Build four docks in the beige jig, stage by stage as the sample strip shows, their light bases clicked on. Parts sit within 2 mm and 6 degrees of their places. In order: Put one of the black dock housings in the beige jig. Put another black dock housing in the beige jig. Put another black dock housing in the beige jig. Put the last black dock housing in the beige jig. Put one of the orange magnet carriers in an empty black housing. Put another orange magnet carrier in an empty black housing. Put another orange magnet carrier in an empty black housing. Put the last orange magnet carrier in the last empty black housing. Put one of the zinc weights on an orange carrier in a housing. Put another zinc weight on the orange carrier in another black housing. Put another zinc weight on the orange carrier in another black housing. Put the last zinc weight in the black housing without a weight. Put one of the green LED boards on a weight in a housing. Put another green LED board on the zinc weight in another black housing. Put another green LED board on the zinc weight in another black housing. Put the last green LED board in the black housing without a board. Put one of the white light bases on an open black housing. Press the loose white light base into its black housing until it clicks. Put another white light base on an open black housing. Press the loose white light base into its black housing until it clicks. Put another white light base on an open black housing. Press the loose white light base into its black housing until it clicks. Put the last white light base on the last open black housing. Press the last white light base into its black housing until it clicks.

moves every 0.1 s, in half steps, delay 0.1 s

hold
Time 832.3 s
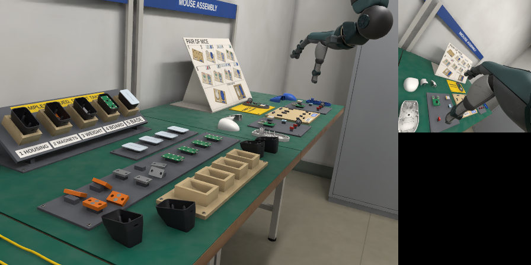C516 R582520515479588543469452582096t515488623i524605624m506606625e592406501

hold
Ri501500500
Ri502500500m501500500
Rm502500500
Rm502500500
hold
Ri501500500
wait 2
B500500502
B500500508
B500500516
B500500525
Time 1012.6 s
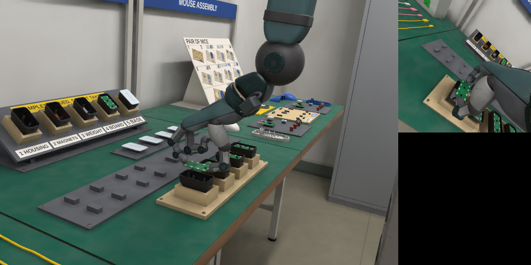C516 R506561403497600498413498549028t516516608i517575608m507544566e550422388

hold
hold
hold
hold
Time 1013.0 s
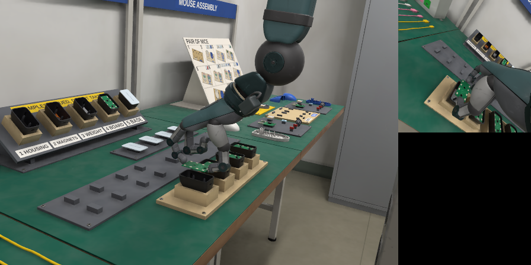C516 R506561403497600497413498549028t516516608i517575608m507544566e549422387

hold
hold
hold
R501510503501500498500
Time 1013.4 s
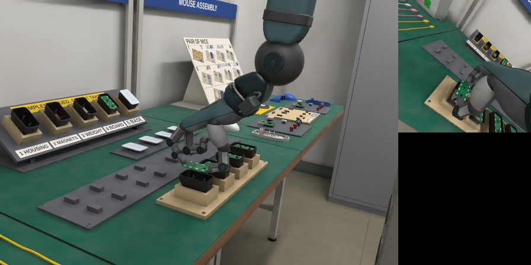C516 R506561403497600497413498549028t516516608i517575608m507544566e549422387

R502518504499498497500
R501520503499498497500
R500516500
hold
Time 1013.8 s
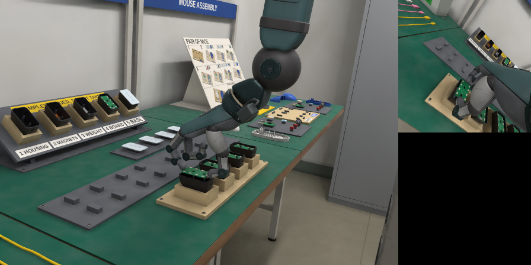C516 R507564404499600497412500548028t516516608i517575608m507544566e548424388

hold
hold
Ri500497500
Rt500501500i500499500
Rt500499500i500501500
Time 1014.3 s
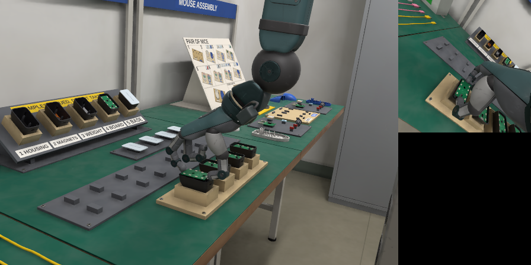C516 R507565404498600497412500548028t516516608i516576608m507544566e547425388

Rt500497501i500502500
hold
Ri500502500
hold
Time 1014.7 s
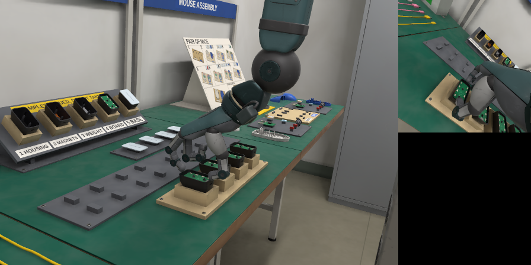C516 R506564404498600497412500548031t516515608i516577608m507544566e547425388

R500496500
R500486500
R500474500m500500502
R502468501t500501499m500500505
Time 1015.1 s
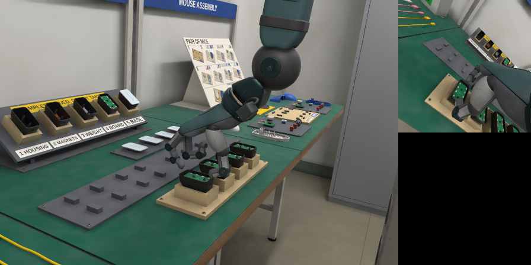C516 R506562404498600497412500548032t516514609i516578608m507544566e548424388

R502472501m500500506
R500480500m500500505
R500490500m500500503
Rt499501499m500500502
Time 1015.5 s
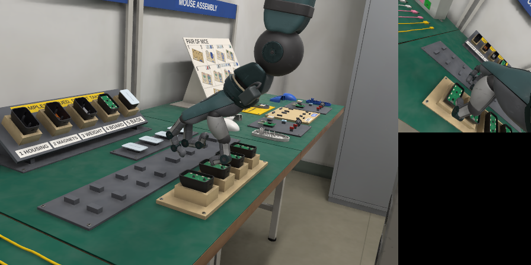C516 R507557404498600497412500548031t516515608i516578608m507544572e551419386

R500500500
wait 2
Rt501498504i500503505m499500505
Rt502491512i501512514m498504523
Rt502482516i503521516m498527544
Rt497476512i504523510m500552545
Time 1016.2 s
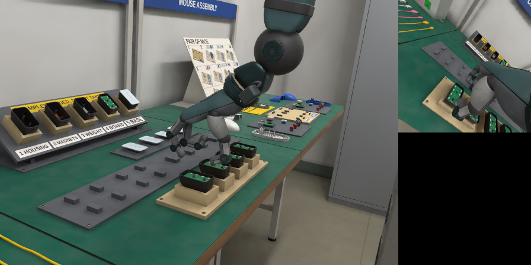C516 R507557404498600497412500548035t517513612i516583615m505543581e552419386

Rt499481505i505514503m501556528
Rt499490500i504504500m501536508
Rt500496499i504501500m501519500
hold
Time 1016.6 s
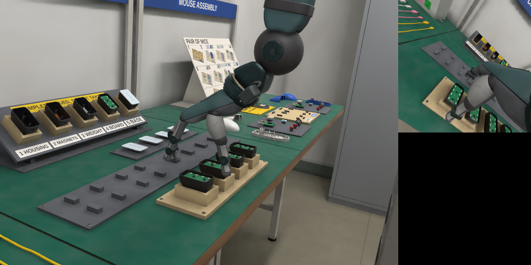C516 R507557404498600497412500548096t516490624i522605624m506599626e552419386

hold
hold
R491498506500500500500t500510501i500494501m500494500
R481496514t500517501i500488501m500488500
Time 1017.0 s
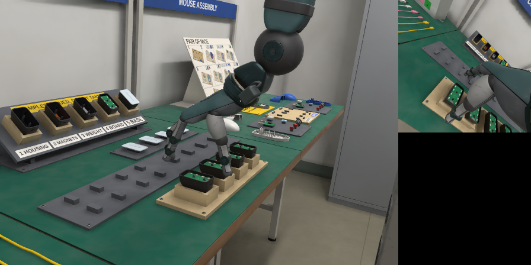C516 R507557404498600497412500548096t515488623i524606624m506606626e552419386

R466498526t500515501i500487501
R452500536500502500500t500505500i500490500m500489500
R436502546t500502500i500496500m500495500
R426504554502502501500t500501500i500497500m500495500
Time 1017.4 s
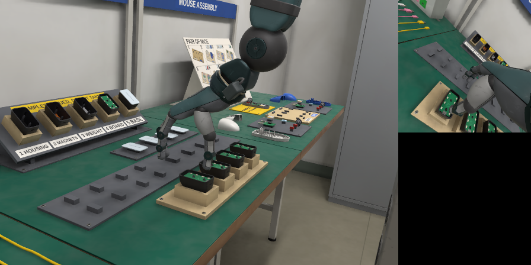C516 R500557409499600498413500549074t515503624i524592626m506594625e551420387

R421508558t500506500i499500500m500500499
R418512558t500501500i500501500m501500500
R419516557502500501500i500499500m500499500
R421518558
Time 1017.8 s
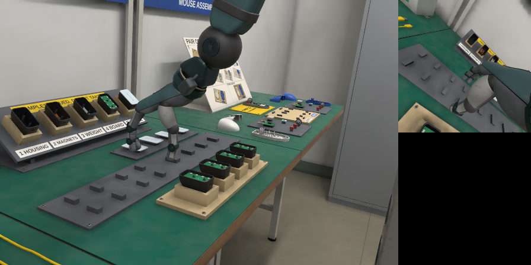C516 R483559421499600498413500550069t515506624i523590626m506591625e546428391

R422518559502500501500
R425518556503500502500
R434514550
R445512540
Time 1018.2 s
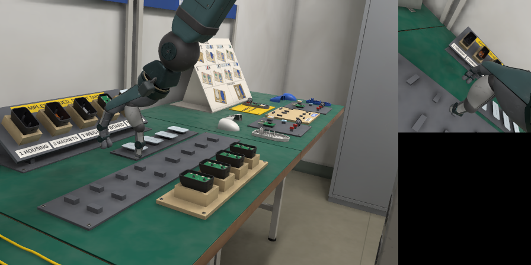C516 R466563433499600500413499550069t515505624i524589626m506589625e541441395

R462506528502498501500
R476504518
R487500508
hold
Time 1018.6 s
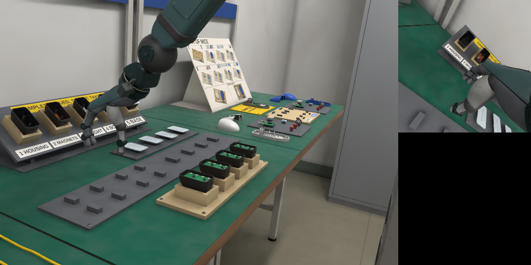C516 R457564440499600501413499549069t515505624i524589626m506589625e539450397

hold
hold
B497500500
R500500500500500500500 B488500500
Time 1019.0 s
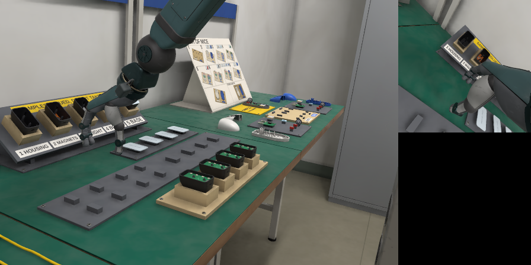C516 R456564440499600501413498549069t515505624i524589626m506589625e539451397

B475500500
B462500500
B452500500
B444500500
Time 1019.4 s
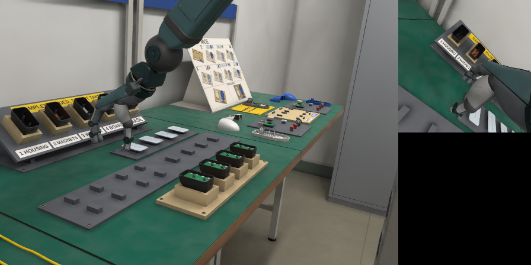C516 R461565448499600501413498549069t515505624i524589626m506589625e543451406

B439500500
R502500501 B437500500
B437500500
B441500500
